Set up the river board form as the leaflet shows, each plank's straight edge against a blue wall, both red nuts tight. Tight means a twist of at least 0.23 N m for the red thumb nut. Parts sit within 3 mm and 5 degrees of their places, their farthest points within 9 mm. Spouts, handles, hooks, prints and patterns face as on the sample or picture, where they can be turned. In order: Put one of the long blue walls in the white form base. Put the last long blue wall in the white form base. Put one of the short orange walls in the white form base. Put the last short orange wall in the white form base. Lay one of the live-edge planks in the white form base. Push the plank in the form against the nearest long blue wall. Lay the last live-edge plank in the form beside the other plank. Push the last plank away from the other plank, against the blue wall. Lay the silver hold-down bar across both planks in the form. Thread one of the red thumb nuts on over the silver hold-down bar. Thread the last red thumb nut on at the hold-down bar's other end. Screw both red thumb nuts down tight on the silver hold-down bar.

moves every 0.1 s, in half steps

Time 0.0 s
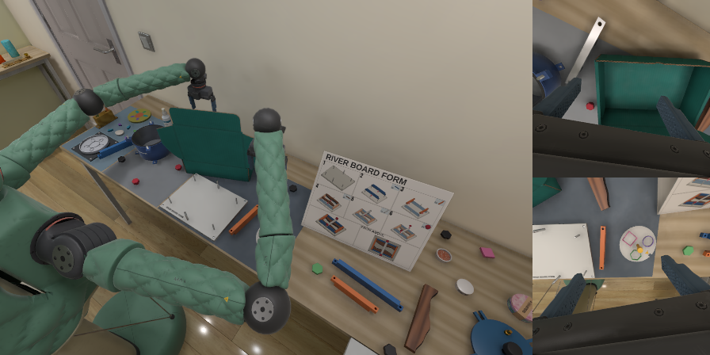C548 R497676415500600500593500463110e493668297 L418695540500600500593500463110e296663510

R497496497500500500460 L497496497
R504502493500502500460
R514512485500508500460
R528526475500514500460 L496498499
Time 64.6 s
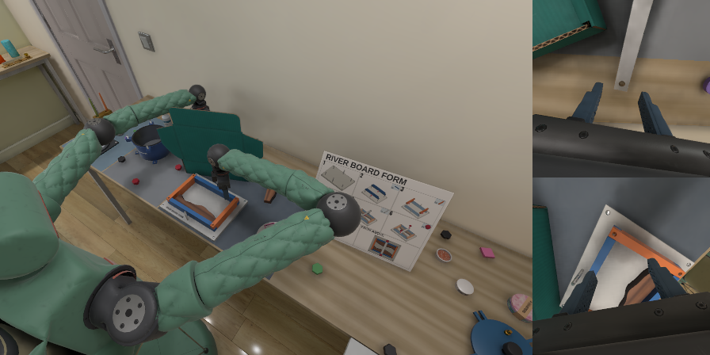C548 R454726434499600503522503402073e542645346 L407741567500600501428500569052e316677476

R555496519500462500500
R555498517501462498500
R553498517502464499500
R551498518502464501500
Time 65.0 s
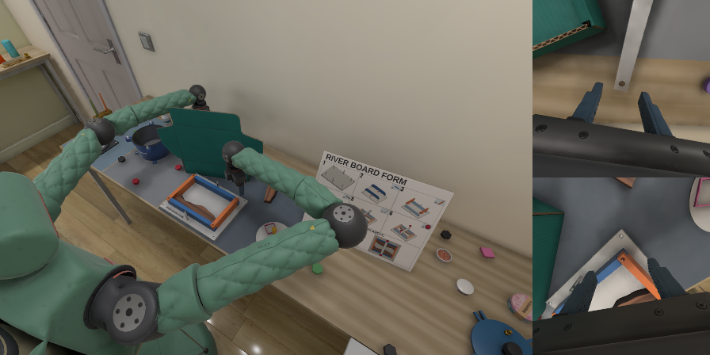C548 R467726438498600503548504413073e545648339 L407742567500600501428500569052e316677476

R553498519502464501500
R553500519502464501500e504512495
R553504519500464500500
R555510519500464500500
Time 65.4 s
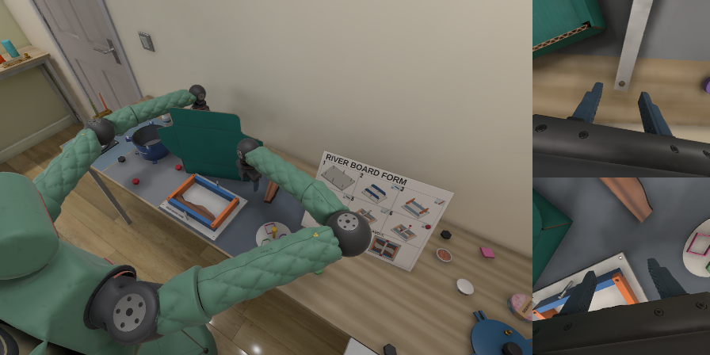C548 R479727443496600503571505429073e547651335 L407741567500600501428500569052e316677476

R551520518502464501500
R551524518502464501500
R553526517502464501500
R553526517502464501500
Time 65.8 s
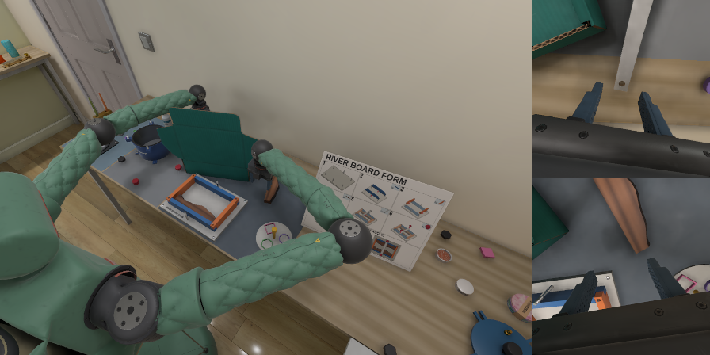C548 R492733447494600503587506452073e549656333 L407742567500600501428500569052e316677476

R551528516500466500500e498518516
R548530515500468500500e497516518
R541532516502470501500e497520520
R530528510502478499500
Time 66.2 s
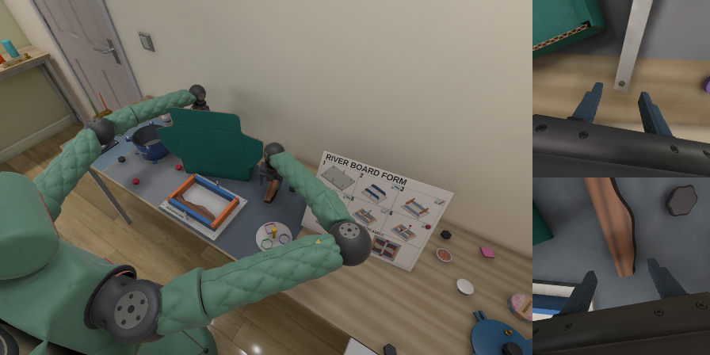C548 R501740450493600502596507472073e549659332 L407741567500600501428500569052e316677476

R519520505501486498500
R510508503
R502500501500498500500
hold
hold
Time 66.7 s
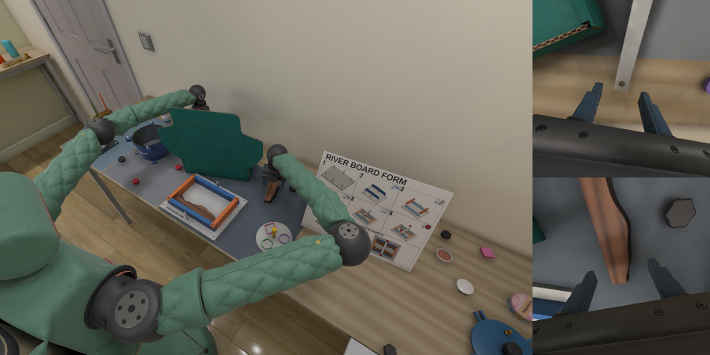C548 R504743451493600502597507478073e549661333 L407741567500600501428500569052e316677476

hold
hold
R496496499
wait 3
R497514503
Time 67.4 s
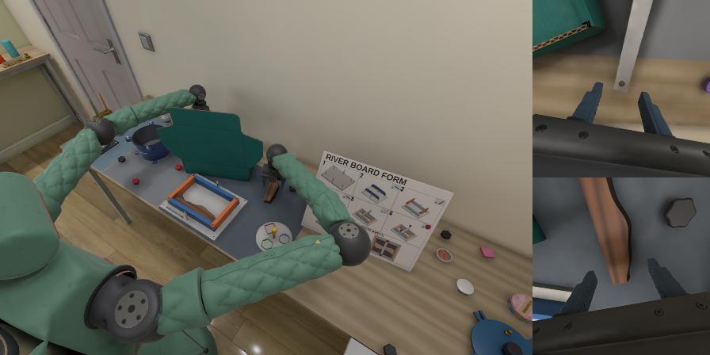C548 R504744452493600502597507478073e549661333 L407741567500600501428500569052e316677476

R499534512
R500544521
R501542527
R500536529
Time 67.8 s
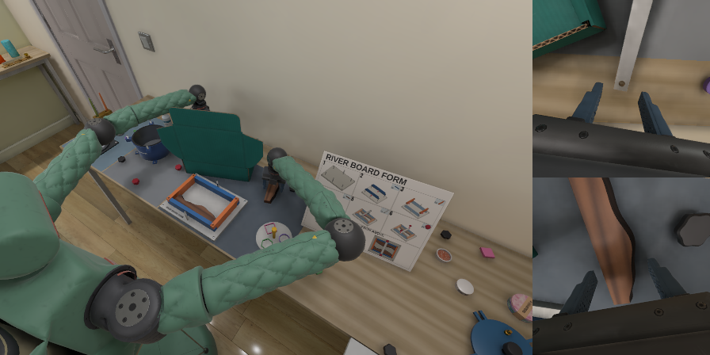C548 R505754457493600501597507478073e548665338 L407742567500600501428500569052e316677476

R500524529
R502508530e483506547
R502498530e484506543
R503498519e486508536
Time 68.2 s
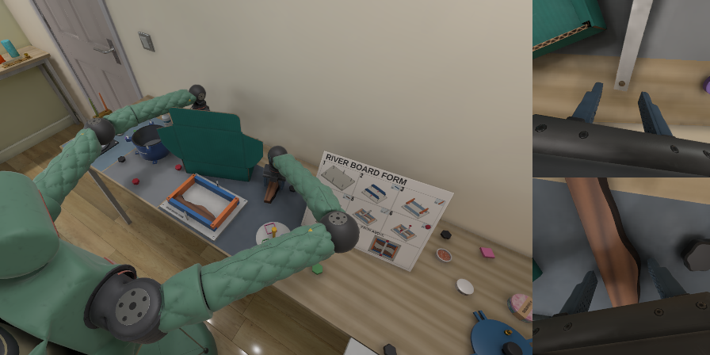C548 R506756464493600501597507478073e546665345 L407741567500600501428500569052e316677476

R501504504e492514523
Re492510521
hold
R496498499
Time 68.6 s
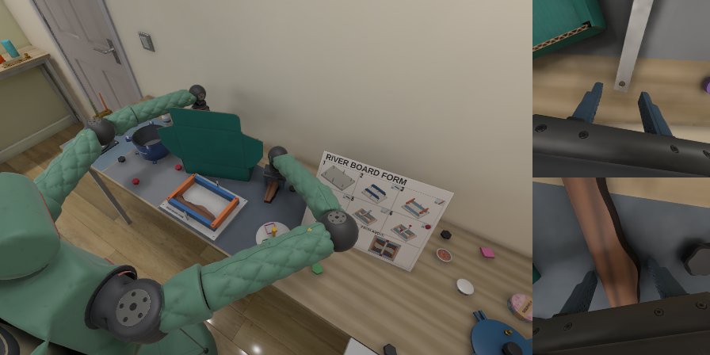C548 R506757464493600501597507478073e545666345 L407742567500600501428500569052e316678476

R496496499500500500477
hold
hold
R498498499
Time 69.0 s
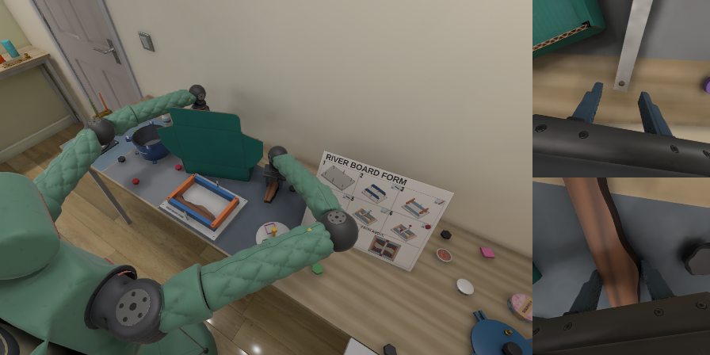C548 R506757464493600501597507478055e545666345 L407741567500600501428500569052e316677476

hold
hold
R499500498500500500495
hold
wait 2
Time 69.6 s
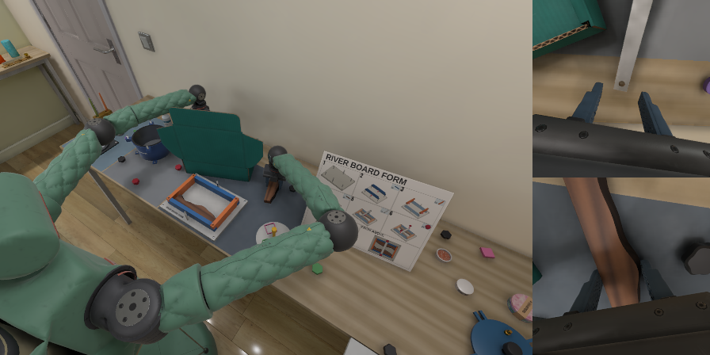C548 R506757464493600501597507478055e545665346 L407742567500600501428500569052e316678476

R505488489
R512472478501500498500
R519456462499500496500
R521442446498500491500
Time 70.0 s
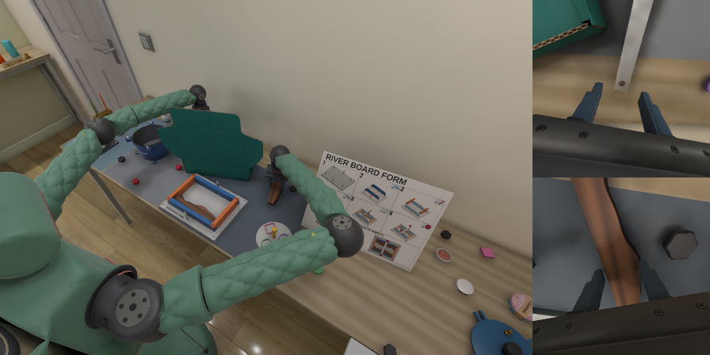C548 R509752459495600501597505478050e547664340 L407742567500600500428500569052e316677476

R511432437498506491500
R501444451497510495500
R498474479
hold
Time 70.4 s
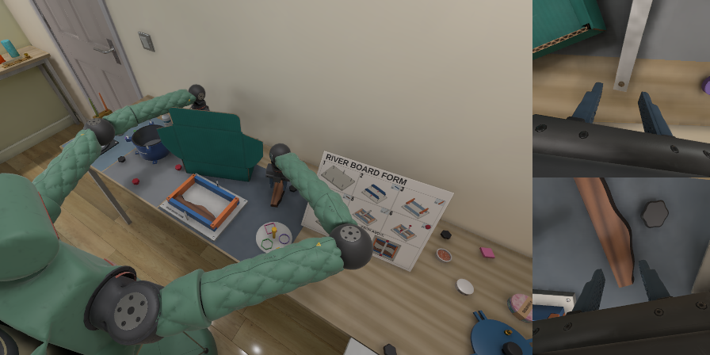C548 R510742450499600500597501474050e549660331 L407741566500600501427500569052e316678476

hold
hold
hold
hold
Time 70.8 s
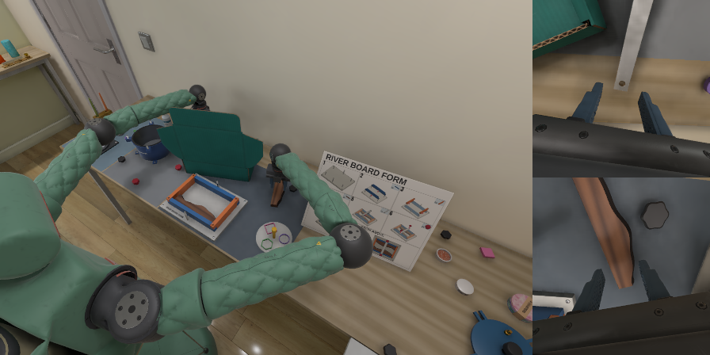C548 R511742450499600500597501474050e549660331 L407741567500600501428500569052e316678476

R497496497500500500518
L497498497
hold
hold
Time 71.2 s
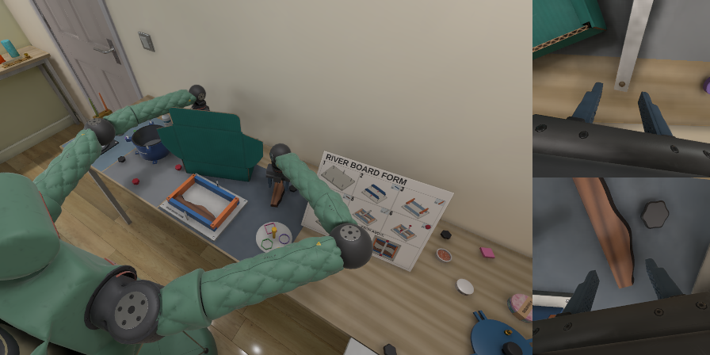C548 R511742450499600500597501474068e549660331 L407742566500600501428500569052e316678476

hold
hold
R500508515501496498500
R504524530501490498500
R503532534501488498500
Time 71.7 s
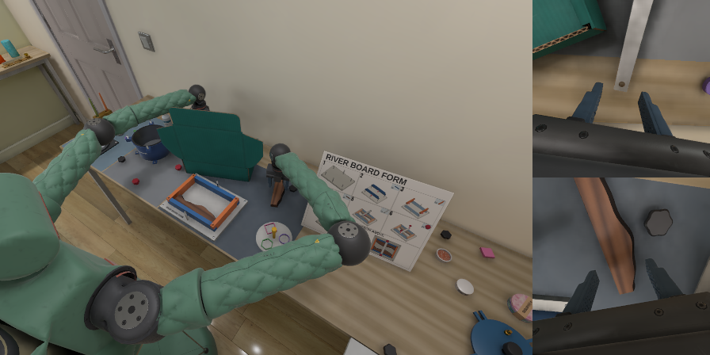C548 R511745453499600500597500477068e549661335 L407741566500600501428500569052e316678476

R504534530501490498500
R502534517
R499530504502498501500
R499524498
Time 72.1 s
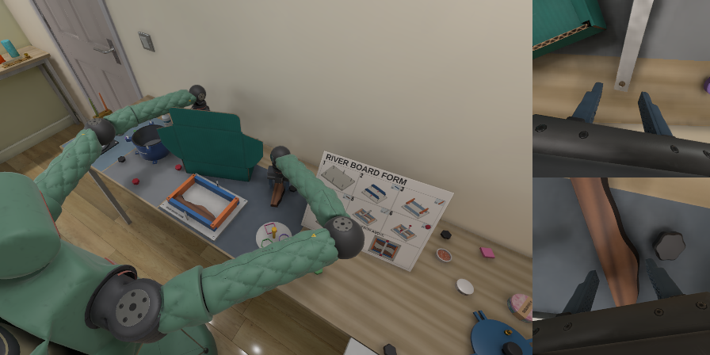C548 R512752458500600500598500482068e547664339 L407742567500600500428500569052e316678476

R499518498
R498512499
R498508499
R496504499
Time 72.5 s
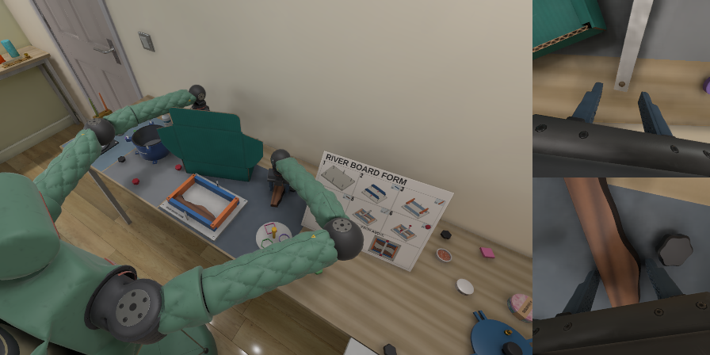C548 R512757458500600500598500482068e547666340 L407742566500600501428500569052e316678476

hold
hold
R499496498501500498483
hold
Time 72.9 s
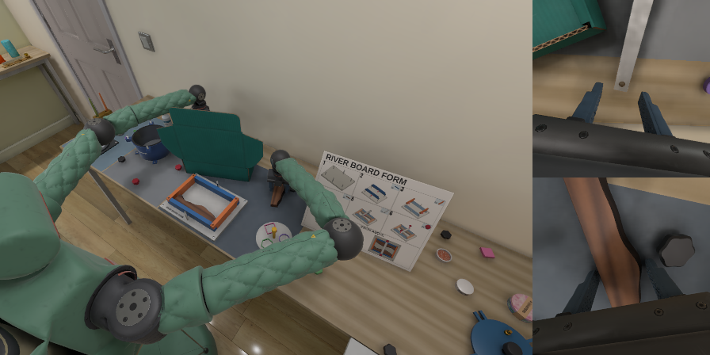C548 R512757458500600500598500482068e547666340 L407742566500600501428500569052e316678476

hold
hold
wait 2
R496496499500500500495
Re491498525
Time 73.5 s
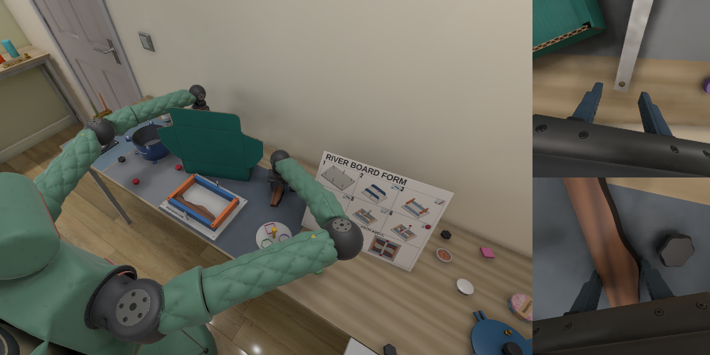C548 R512758457500600500598500482055e547666340 L407742566500600501428500569052e316678476

hold
hold
hold
R498480499
